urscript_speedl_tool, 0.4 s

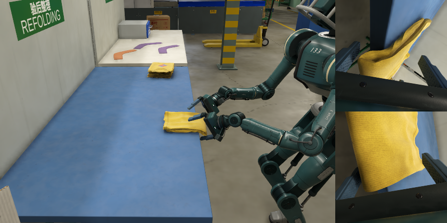R 140 665 1318, -78 46 -42, -51 -86 0, 110. L 134 665 1188, -78 46 43, -50 -86 1, 110. Base. Camera 1477, 0 43 90, 100 1 0

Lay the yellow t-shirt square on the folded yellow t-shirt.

speedl(in_tool([0.013, 0.049, -0.029, 0.00, 0.00, 0.00]), a=5) # right
rq_move(1) # right
speedl(in_tool([-0.014, 0.049, -0.028, 0.00, 0.00, 0.00]), a=5) # left
rq_move(0) # left
set_base([0.000, 0.000, 0.000])
